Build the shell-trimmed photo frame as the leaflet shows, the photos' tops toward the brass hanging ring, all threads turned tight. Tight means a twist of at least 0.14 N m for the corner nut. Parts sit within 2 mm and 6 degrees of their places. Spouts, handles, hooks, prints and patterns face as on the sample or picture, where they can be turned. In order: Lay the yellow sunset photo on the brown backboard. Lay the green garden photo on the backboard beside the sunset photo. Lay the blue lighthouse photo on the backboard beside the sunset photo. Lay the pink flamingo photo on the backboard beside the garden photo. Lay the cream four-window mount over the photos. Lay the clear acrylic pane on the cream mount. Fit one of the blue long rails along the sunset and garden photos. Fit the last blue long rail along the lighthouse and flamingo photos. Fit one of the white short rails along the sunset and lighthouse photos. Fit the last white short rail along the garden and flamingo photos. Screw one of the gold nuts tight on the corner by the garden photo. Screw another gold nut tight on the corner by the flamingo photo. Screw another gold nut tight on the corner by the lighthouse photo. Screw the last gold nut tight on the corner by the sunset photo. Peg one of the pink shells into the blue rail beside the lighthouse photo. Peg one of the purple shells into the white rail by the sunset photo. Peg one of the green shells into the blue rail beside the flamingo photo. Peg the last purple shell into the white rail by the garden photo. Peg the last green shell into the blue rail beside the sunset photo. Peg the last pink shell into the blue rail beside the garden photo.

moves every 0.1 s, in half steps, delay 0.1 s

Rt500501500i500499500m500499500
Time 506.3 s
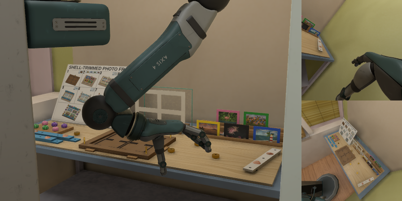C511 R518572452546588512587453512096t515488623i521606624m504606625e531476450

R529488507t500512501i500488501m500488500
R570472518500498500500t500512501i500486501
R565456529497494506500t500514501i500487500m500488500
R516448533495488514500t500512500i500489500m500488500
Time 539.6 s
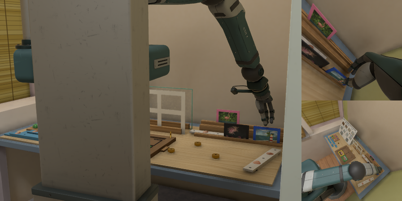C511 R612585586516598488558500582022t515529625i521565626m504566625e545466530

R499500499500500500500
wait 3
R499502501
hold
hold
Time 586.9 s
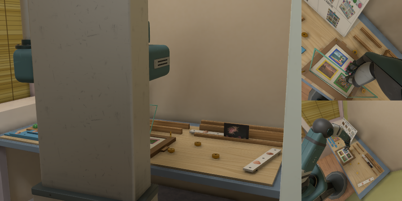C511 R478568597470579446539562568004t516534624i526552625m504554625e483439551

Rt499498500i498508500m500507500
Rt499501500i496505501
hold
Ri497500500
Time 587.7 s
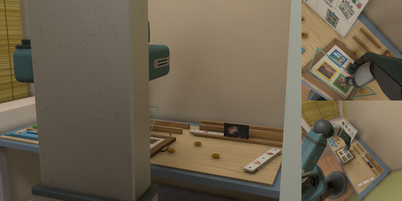C511 R479569600470579446539562568012t515533624i521560625m504561626e484440551

R523542543503498500500
R520552537503496500500
R519556533503494500500
R514562526
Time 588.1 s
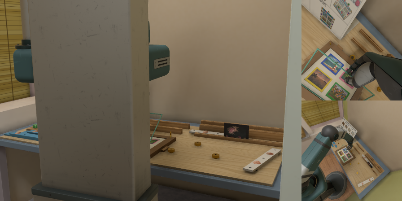C511 R483578608471579446538561570012t515533624i521560625m504561626e486450556

R512564522503498500500
R509564517
R506564514
R503556508
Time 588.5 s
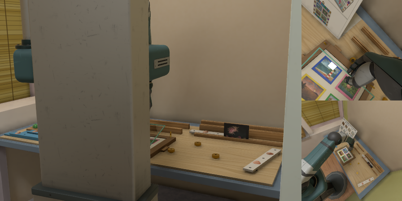C511 R486592613472580446537560571012t515533624i521561625m504561626e488468560

R503546506
R503532506
R503520506
R505502507
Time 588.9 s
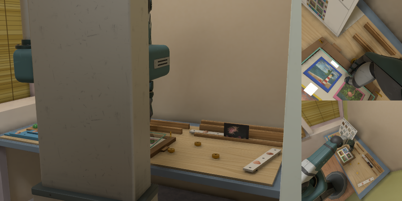C511 R486599614472580447537560571013t515533624i521561625m504561626e488474560

R506488508
R505472510
R503464508
R502474504
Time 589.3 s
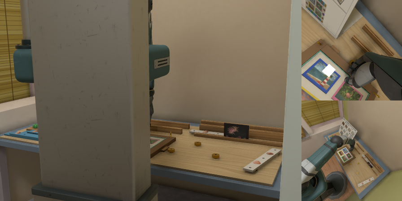C511 R487595616472580447537560571012t515533624i521560625m504560625e489472560

hold
hold
hold
Rt500499501i500502501m500499500
Rt499490502i499513503m500493494
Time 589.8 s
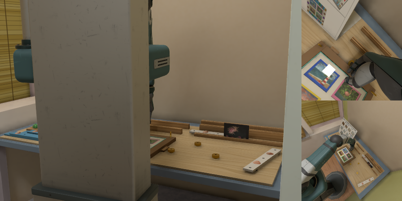C511 R487594616472580447537560571012t515533624i521560625m504560625e489472560

Rt499474502i497529502m501482475
Rt500462499i495537498m502485461
Rt501466496i495530495m502493461
Rt501479496i497517496m501500478
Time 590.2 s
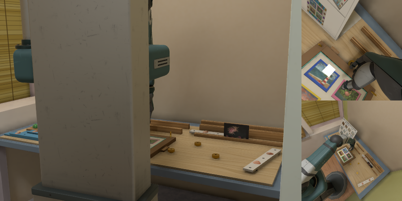C511 R487594616472580447537560571042t514509627i518589628m505543599e489472560

Rm500500491
Rm500501496
hold
Rt500504501i500498501
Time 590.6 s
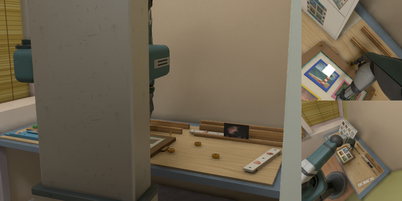C511 R487594616472580447537560571072t515488623i515606624m506544575e489472560

R500484500t500517502i500488502
R499464499
R471462493506490500500t500513500i500487500
R435476485511476499500t500510500i500489500
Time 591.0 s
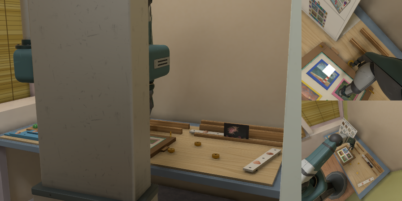C511 R486589616473581447535559573048t515505625i515592626m506544575e487466559

R404492481514466499500t500511500i500489500
R391504477517460499500t500506500i500489500
R387510476520458499500t500503500i500496500
R388512475520458499500t500502500i500496500
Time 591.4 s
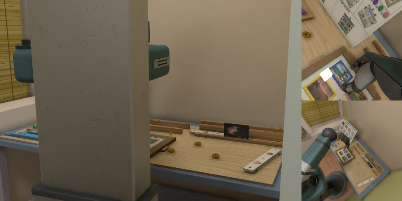C511 R465589611488587452514549586033t515513625i515579626m506544575e475459558

R388510475518458500500
R387512473518458500500t500500499
R385512475520458499500t501509499i501489499m500500498
R387512473520458499500t500501500i499500500m500500499
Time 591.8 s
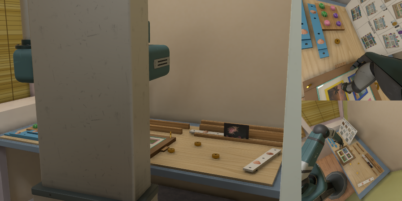C511 R443592607502593463487537592028t515516624i516575625m506544574e461457555

R388512472518460500500
R392514473518462500500i499505500m500500501
R423522481514472502500
R458536489507486501500
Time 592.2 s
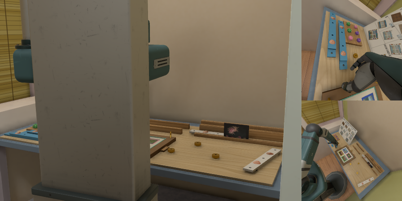C511 R423595602510597477463525589029t515516625i515577625m506544574e448460552

R484532497
R494516497501500501500
hold
hold
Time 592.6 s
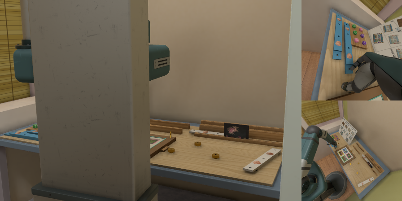C511 R421599602510597478461524589030t515516625i515577625m506544574e447463552

R501508501
R501516501
R503518500
R500514500
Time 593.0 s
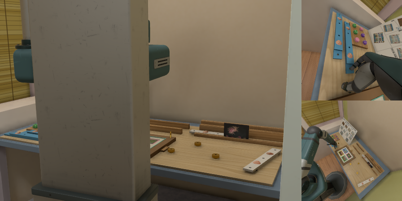C511 R421602602510597478461524589030t515516625i515577625m506544574e447466553

hold
R504504498499500499500
R515504498500498497500
R528504496
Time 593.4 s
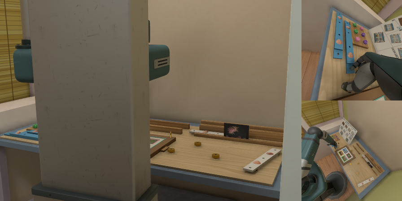C511 R422602602510597479460524589029t515516625i515577625m506544574e447466553

R539504492500498497500i500501501
R542506492500496494500
R541506494500496494500i500502500
R535502497i500500499
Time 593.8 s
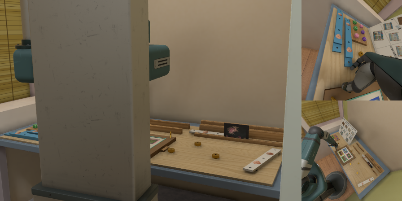C511 R429603601513597480459524588030t515516625i515578626m506544574e450465554

R523498499500498497500
hold
hold
hold
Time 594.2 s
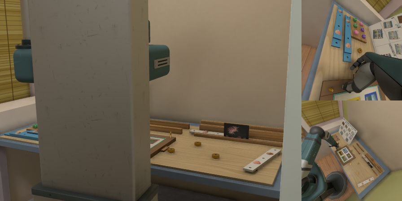C511 R432603601515597480459525588030t515516625i515578625m506544574e452464554

R500476500
R499456501503504503500
R490456508506516511500
R482474511509530519500
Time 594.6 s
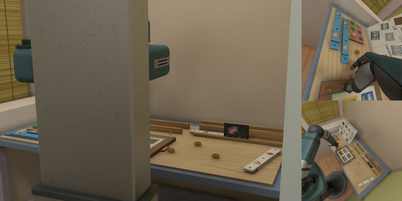C511 R431597602511598481462521590030t515516625i515578625m506544574e452459553

R477490514511536526500
R474496514513538528500
R472500513513538530500
R472500516512538532500
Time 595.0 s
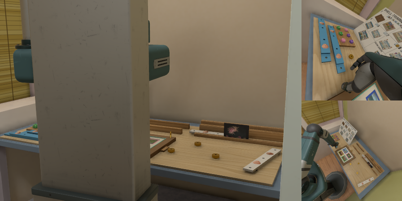C511 R425595605487599490484508598030t515516625i515578625m506544574e451459553

R472500516512536535500
R474500514510534536500
R474502511509534538500
R474500514509532538500
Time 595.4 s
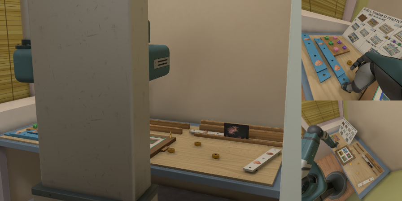C511 R418595608462592503509500600030t515516625i515578625m506544574e449464553

R474502514509530538500
R475506513508526536500
R483522507506518527500
R492534503504510514500
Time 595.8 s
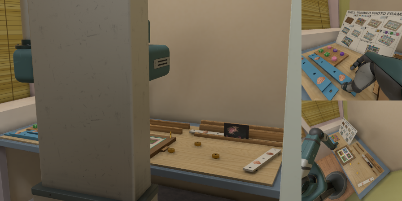C511 R413595611443581515525500597030t515516625i515578625m506544574e448469553

R497528503
hold
R500500500500500500500
R501498499
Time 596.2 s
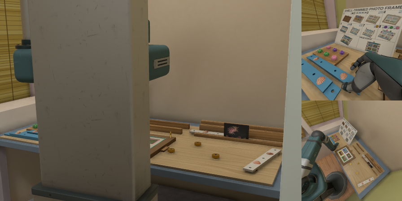C511 R412600612441579517528500596030t515516625i515578625m506544574e447475554

R501502499
R503512500
R501522501
R500528500
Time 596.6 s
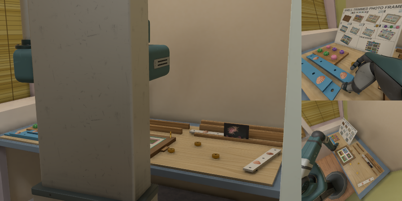C511 R412602612441579517528500596030t515516625i515578625m506544574e447477554

R501526499
R501516499
hold
hold
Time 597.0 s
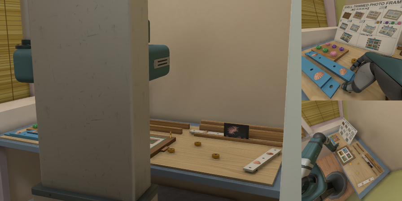C511 R412606612441579517528500596030t515516625i515578625m506544574e447481554

hold
hold
hold
R501498501
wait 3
Rt500505500i500496501
hold
Rt500505500i500495500
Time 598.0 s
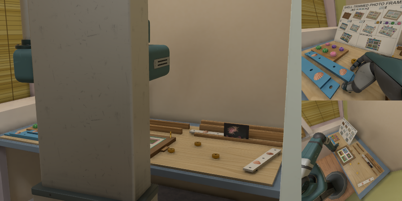C511 R413605612441579517528500596027t515518625i515576626m506544574e447481554

Rt500505500i500494500
Rt500504500i500494500
Rt500504500i500494500
Rt500502499i500497499
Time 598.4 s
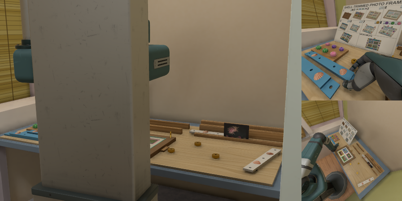C511 R413605612441579517528500596020t515522625i515570626m506544574e447481554

Rt500507498i500493498m500500498
Rt500512497i501488497m500500497
Rt501514497i502487497m500500497
Ri502487497m500500497
Rm500500497
Rm500500497
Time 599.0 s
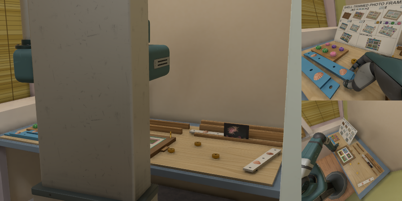C511 R413605612441579517528500596017t515524624i515568625m506544570e447481554

Rm500500497
hold
R507500501500502500500m500500497
R522500506500504500500
R533498508500506500500m500500497
